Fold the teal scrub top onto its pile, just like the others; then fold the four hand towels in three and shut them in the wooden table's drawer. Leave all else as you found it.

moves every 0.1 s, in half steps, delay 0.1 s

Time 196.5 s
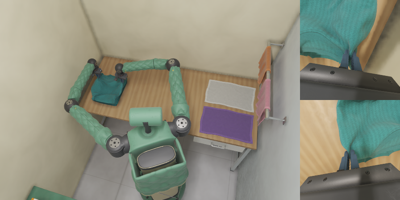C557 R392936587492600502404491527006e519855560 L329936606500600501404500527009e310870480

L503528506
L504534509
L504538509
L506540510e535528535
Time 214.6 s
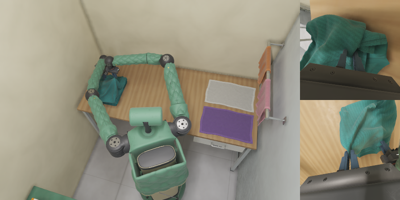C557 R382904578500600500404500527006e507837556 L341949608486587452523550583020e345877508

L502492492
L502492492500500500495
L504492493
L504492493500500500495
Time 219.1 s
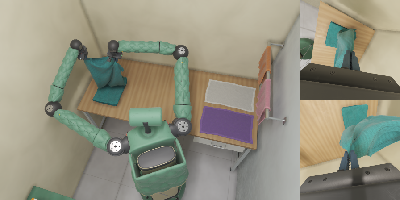C557 R402833571483595526404479517006e536802543 L338829575498595530509470595002e297829451

R530434521513492505500 L525426491514488496500
R536432522512490502500 L530426491513484493500
R541432520512488502500 L534430489511482492500e515476510
R545430522513486500500 L539426487512482491500e518470510
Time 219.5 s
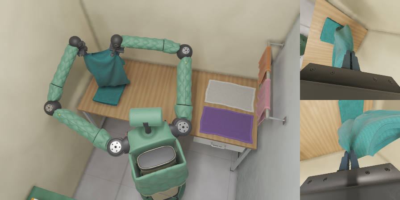C557 R408821575479592532404475509006e543799541 L343816574498592538499462592002e299823451

R548430524513488500500 L543428487512482491500
R548428524513488500500 L547428489511482492500
R548430529513488500500e523494492 L549432490511482492500
R547438530512486500500e519496494 L550438488512482491500
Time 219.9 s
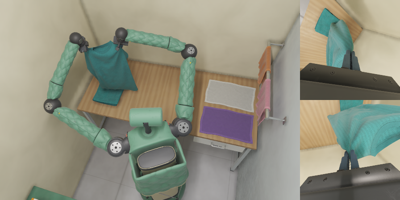C557 R419805582475588540403474496006e551796538 L353799572498589546482454587002e303816452

R543444530512486500500e515502497 L551444487512482491500
R539448533513488500500 L552448488512482491500
R533456532513488500500 L551458489511482492500
R526464535513488500500 L551466489511482492500
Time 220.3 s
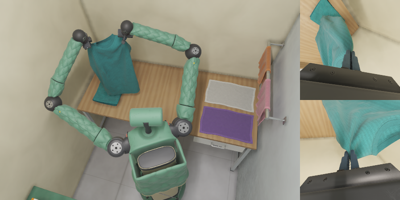C557 R426794589470584545404475484006e556796536 L363789570497584553468448579002e306811453

R519476536512488500500 L551476489508480489500e516486513
R512484536509488496500 L551484489506476485500e517486514
R509490534507488492500 L549490490505474482500
R508492536507488492500 L550492488502472480500
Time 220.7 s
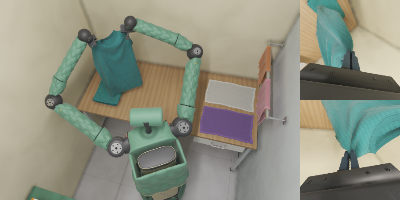C557 R429791597468582547406478475006e556797537 L373786568495582557452448571002e309807454

R507492538507490492500 L548492487500470479500
R507492538507490492500 L552492488502470480500
R507492538507490492500 L551492487502472480500
R504492539505488491500 L553492486503472479500e521488520
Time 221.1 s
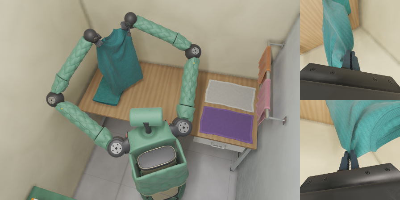C557 R429790606470582548407485466006e553798538 L383785567495582557430456557002e313804457

R500492537505490491500 L550492488502472480500
R499494536507490492500 L545494488501474482500
R497496535506492494500 L540496490500478484500
R494496531504492493500 L539496492501480485500
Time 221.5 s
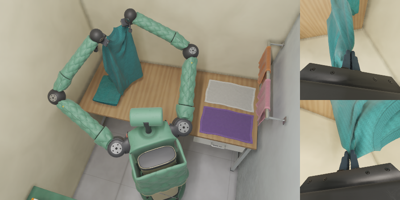C557 R429789615471582549409493458006e548798539 L393784565495582557415467541002e316801459

R492496527504492493500 L536496492500480487500
R494496524505494496500 L532496492502482488500
R497494519504496497500 L527494492501486489500
R494494515504496497500 L524494490500490491500
